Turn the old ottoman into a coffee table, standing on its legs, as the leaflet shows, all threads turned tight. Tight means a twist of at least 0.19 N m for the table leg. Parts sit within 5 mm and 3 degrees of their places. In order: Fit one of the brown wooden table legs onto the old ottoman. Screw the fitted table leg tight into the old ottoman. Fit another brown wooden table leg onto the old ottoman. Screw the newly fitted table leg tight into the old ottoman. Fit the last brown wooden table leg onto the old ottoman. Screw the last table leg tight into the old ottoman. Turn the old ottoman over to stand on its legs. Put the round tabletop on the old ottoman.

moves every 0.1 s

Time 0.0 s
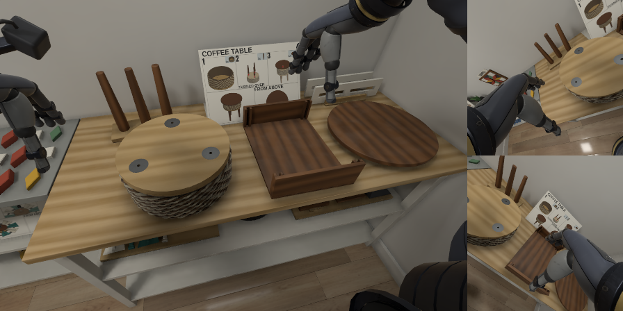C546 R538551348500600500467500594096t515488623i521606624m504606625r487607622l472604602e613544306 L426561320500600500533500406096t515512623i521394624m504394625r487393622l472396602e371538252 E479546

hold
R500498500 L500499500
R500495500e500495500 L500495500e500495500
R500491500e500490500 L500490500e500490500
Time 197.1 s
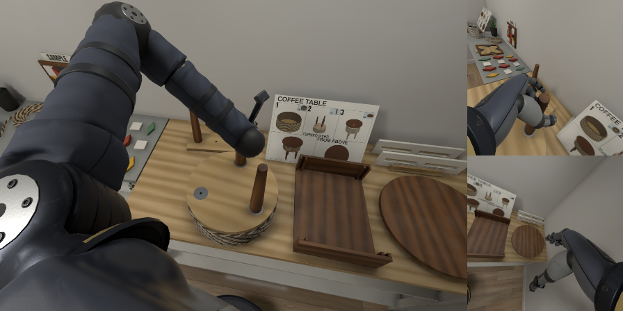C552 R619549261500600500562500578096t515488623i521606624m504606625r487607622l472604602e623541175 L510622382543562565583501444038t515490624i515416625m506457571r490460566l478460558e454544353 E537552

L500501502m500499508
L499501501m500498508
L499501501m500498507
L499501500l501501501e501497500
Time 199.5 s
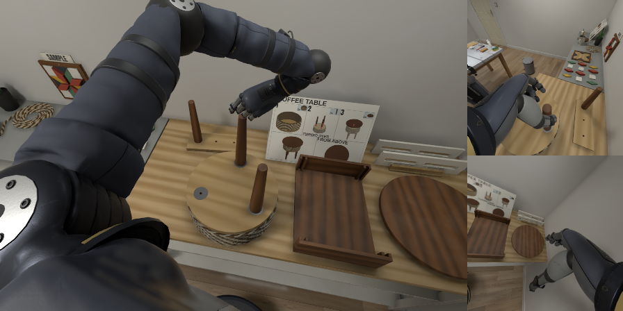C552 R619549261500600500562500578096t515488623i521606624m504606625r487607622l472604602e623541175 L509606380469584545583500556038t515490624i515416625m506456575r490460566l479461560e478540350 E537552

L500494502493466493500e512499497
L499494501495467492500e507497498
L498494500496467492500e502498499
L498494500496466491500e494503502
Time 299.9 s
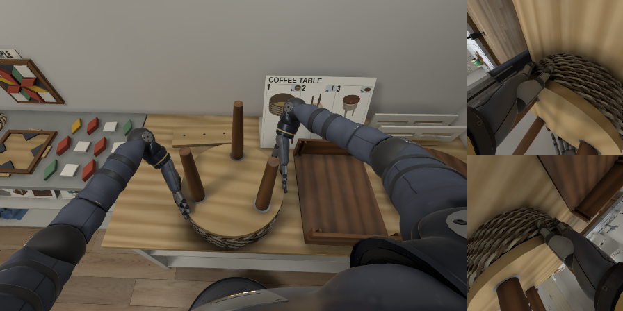C555 R523662349416545468555562444048t570591581i535648590m506660593r478653586l451624581e585597312 L473662337588545512521439576048t570409582i535352588m506340593r478348587l451376582e418610274 E483555

R476498494t498494509m497492511 L524497507t496507510i498503505m499509512r499515518
Rt497494510i497494508m497491512r496495506 Lt496508511i499500501m499510513r499516519
Rt497493511r496495506 Lt496508512i499504507m500511514r500517520
R475498494i497494508m497490513r496494506 L525496507t496509512i499502505m500511514r500518521
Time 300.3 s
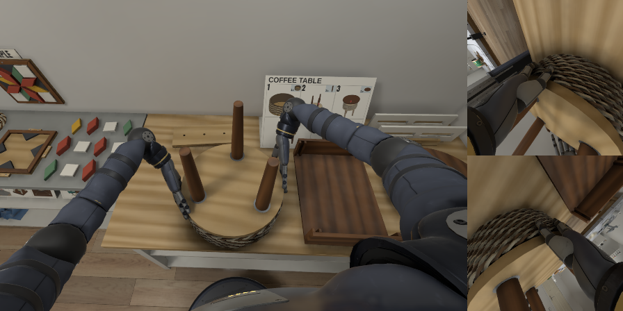C555 R523662349417545468555562444048t570590582i535647591m506659594r478652587l451624581e585597312 L473662337588546511522439577048t570410582i534352589m505340594r477348588l451376582e418610275 E483555

Rt496493511i497494508r496495506 Lt496509513i499504506m500512515r500519521
R474498494t496492511i497494508m497489513r496495506 Li499505507r500520522
Rt496492511i497494508m497489514 Lt496508512i499505507m500512515r500520522
Rt496492511r496495505 Lt496508512i499505507m500512514r500521522
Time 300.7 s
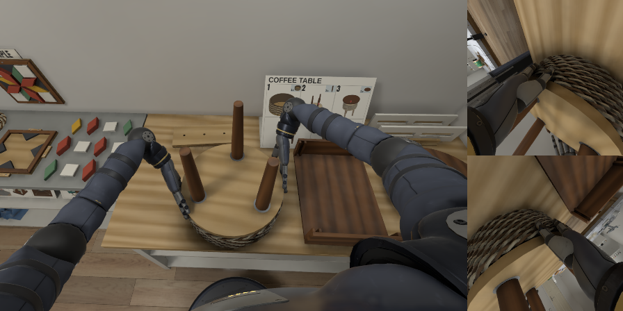C555 R523662349417546468555562444048t570589583i534647592m505659595r477651589l451624581e585597313 L472663336588547511523440577048t570411584i534353592m505342596r477350590l451376582e418610275 E483555

R474496494t496492512i497494508m498489513 L527494508t496509512m500513514r500521522
R473488494t495492512m498488514 L527486509
R473479494t495491512m498488514r495496504 L527477509505495490500m500511512r500521521
R472468493503504511500t494490513r495496503 L525465508510495491500t494507511i498503504
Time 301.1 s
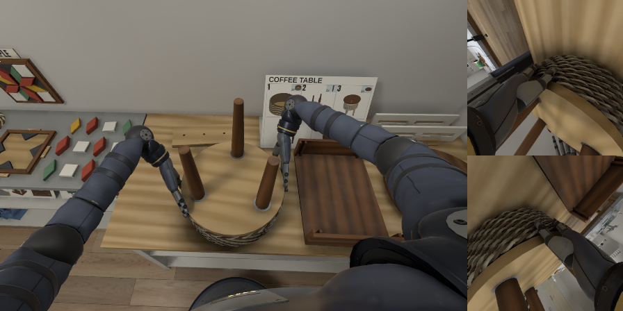C555 R524658348417546469555562444049t572589583i536646592m507658596r477650590l451624581e587596310 L472659335588546511523439576049t572414586i536355594m509343598r480352593l451376582e417609272 E483555

R471461489509503512500t493491513m496488514 L524458503515495494500t492506511i497503504m496509510r497520520
R470459486513503513500t493492513i495494508r496497502 L522456500519495495500i497503503m495509510r496520519
R469460485515502513500t494492513m495487514 L521458499520496495500t491505510i497502503m495508509
R468463488515502514500t493492513 L520460501521496495500t491505510i497502502m495507508r496520518
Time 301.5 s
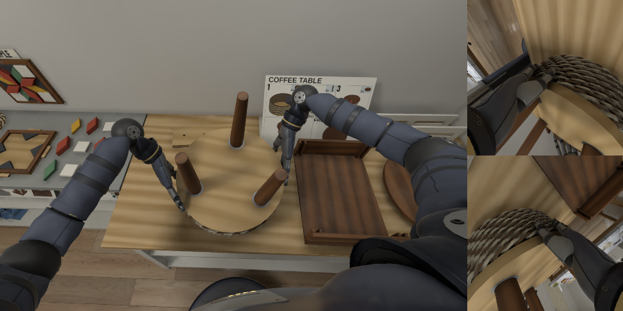C555 R522645349414547479551577461049t571589583i535647592m506658596r475650590l451624581e598591307 L470646336586547521527424559049t571414586i534355594m507344599r478352594l451376582e408610267 E483555

R469465491515502514500t493492513m495487515r498498501 L520463504521496496500t490505510i498501502m495506506r496520518
R469469492515501514500t493492513i495493508 L519466506521497496500t491505511m496505505
R469472493516500515500t493492513i495493509 L519469507521498495500m496504504r497519518
R468476495516499515500t493492514m496486516r499498501 L518473508521499495500m497504503
